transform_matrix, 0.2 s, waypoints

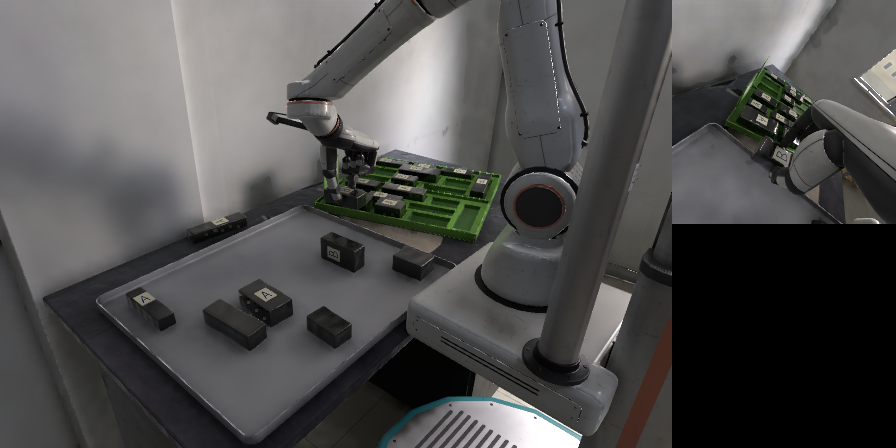R 527 -22 122, 1 -9 -100, 18 -98 9, 23, tips 22 35 176, 22 95 178, 9 64 89, -15 61 80, -31 59 73. Camera -192 732 573, 62 -63 -46, -71 -70 0
matrix: 0.983 0.184 0.012 0.527 0.184 -0.978 -0.093 -0.022 -0.006 0.094 -0.996 0.122; gripper: 0.023; thumb: 0.022 0.035 0.176; index: 0.022 0.095 0.178; middle: 0.009 0.064 0.089; ring: -0.015 0.061 0.080; little: -0.031 0.059 0.073

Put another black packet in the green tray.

matrix: 0.978 0.209 0.026 0.560 0.210 -0.972 -0.105 -0.080 0.003 0.108 -0.994 0.121; gripper: 0.008; thumb: 0.024 0.061 0.169; index: 0.025 0.070 0.171; ring: -0.015 0.062 0.079; little: -0.030 0.059 0.073
